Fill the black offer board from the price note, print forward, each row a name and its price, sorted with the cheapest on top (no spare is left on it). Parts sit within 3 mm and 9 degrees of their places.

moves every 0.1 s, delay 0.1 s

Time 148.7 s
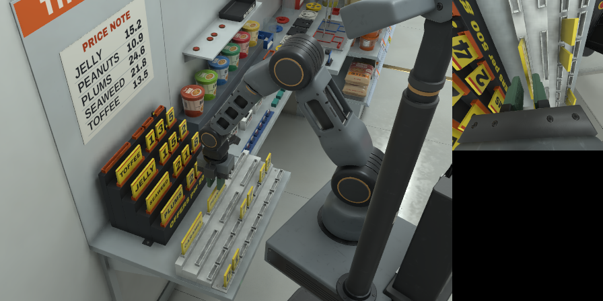C541 R490745491500600500592500460020e536627468

R501512500500500500493
R501513500
R500510500
R500505500
hold
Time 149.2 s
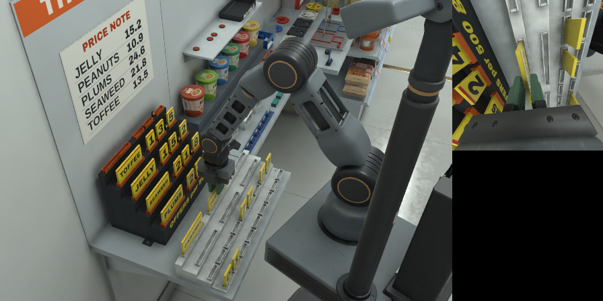C541 R491750491500600500592500460013e533630469

hold
R500500500500501500487
hold
hold
hold
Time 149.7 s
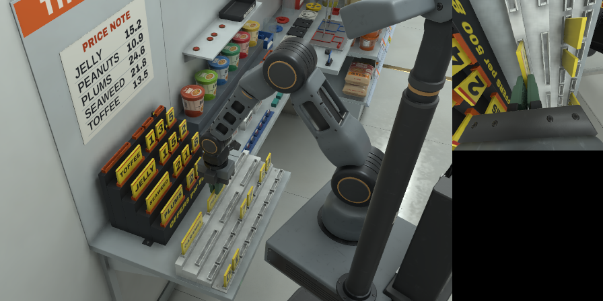C541 R491750491500600500591500459005e533630469

R500494500
R500483500
R494473500
R482469500
R470467500
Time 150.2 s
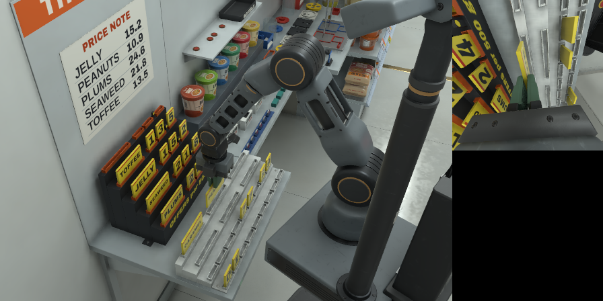C541 R487740491500600500591500459005e537626466

R462464500500500501500
R459463499501499503500
R459463499502499504500
R458463499503500505500
R457463499503500506500
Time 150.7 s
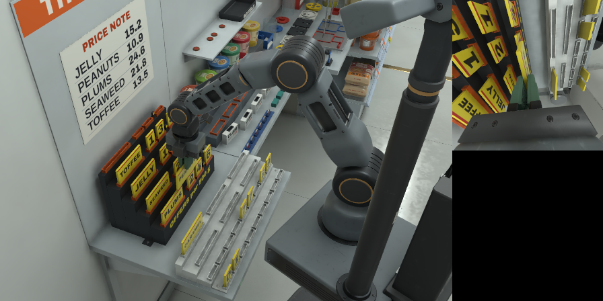C541 R467722490496600502592505460005e536626463

R457464499503500507500
R456466499502500507500
R455469500502500506500
R452472501502500505500
R452481503502500503500
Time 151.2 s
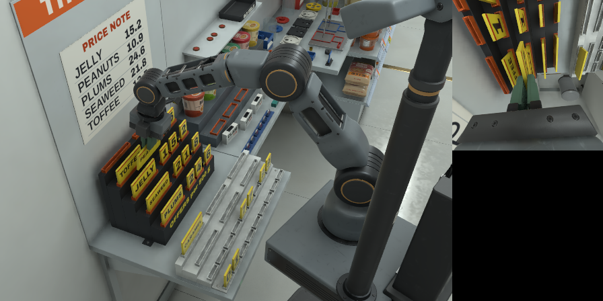C541 R443703488485599507590517461005e530630461

R454494505501500502500
R462506505
R475514505
R488513504
R496506502
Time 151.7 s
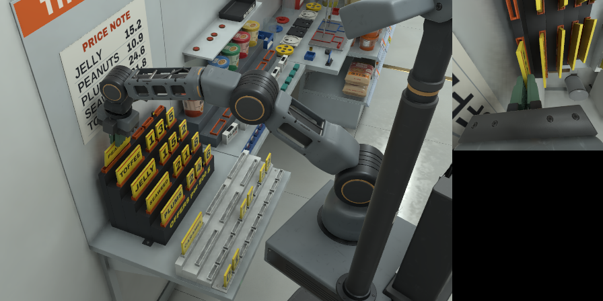C541 R423703490483598508590519461005e514647464

hold
hold
hold
R500501500
R500503500
R499505501500500501500
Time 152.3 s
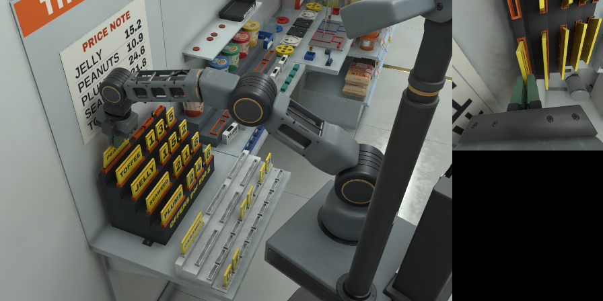C541 R423705490482598508590519461005e513649464

R499505501
R499505501
R499506500
R499505500
hold
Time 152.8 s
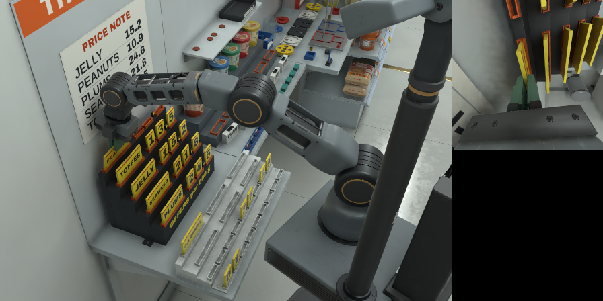C541 R422708491481598508590520461005e513650465

hold
R500500500500500500510
R500500500500500500508
hold
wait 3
R499500501501500502500
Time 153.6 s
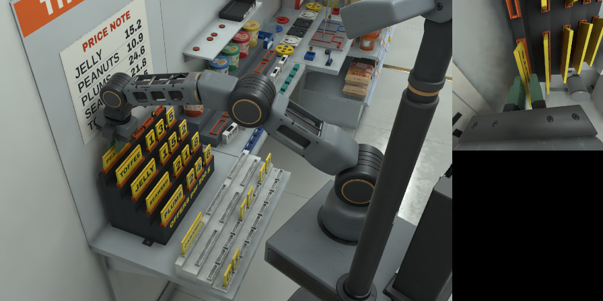C541 R422708491481598508590520461013e513650465

R497500502503500506500
R496500502505500510500
R495501502505500511500
R496496502504500509507
R498485501
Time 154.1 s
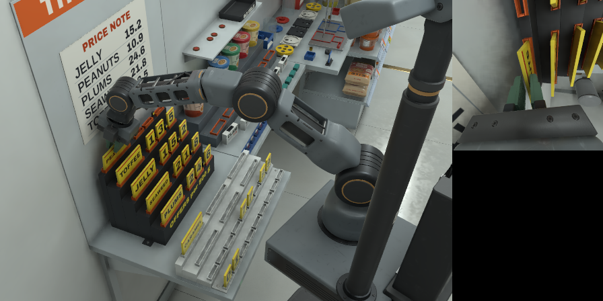C541 R420708491469594513586534463013e516644463

R504482497
R517496489
R528511481
R534518476
R537522475499500498500
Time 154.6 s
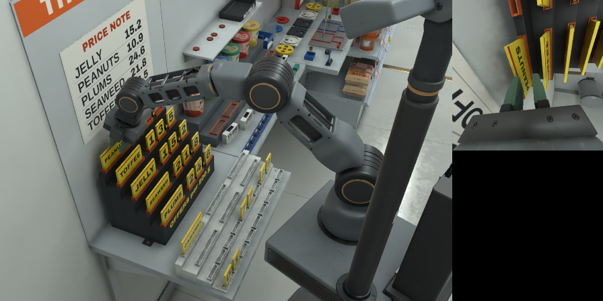C541 R429707486465593515585538463020e525633459

R538524475498500496500
R538525475498500495500
R538525476497500494500
R539524476496500493500
R539525475496500492500
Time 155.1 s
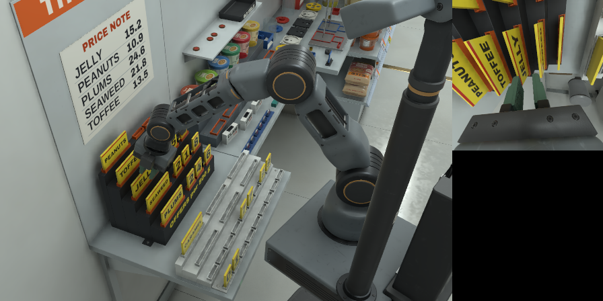C541 R448719474471595512587531462020e533626455

R539525475496500491500
R538524476496500491500
R539525476496500491500
R539525476496500492500
R538524476496500492500
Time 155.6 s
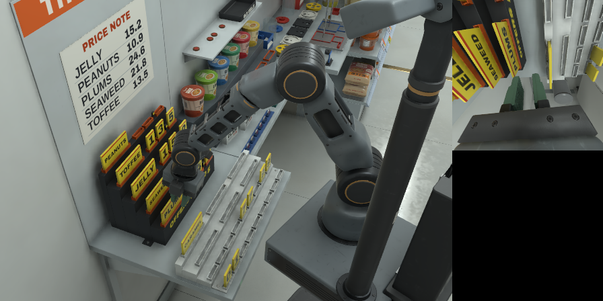C541 R470732461487599506591514461020e536624451

R537524476497501493500
R537525476497500494500
R537525475498500495500
R536525476498500497500
R533524478
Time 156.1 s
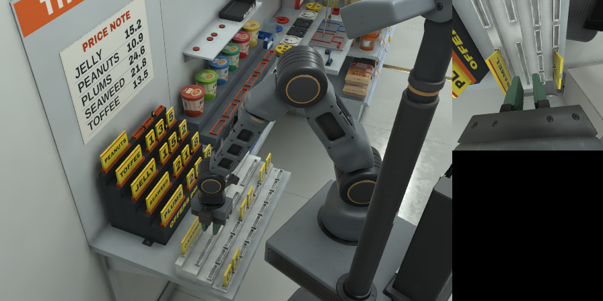C541 R493747447499600501592501460020e535624446

R528521481
R521516486
R513512491
R506506496
hold
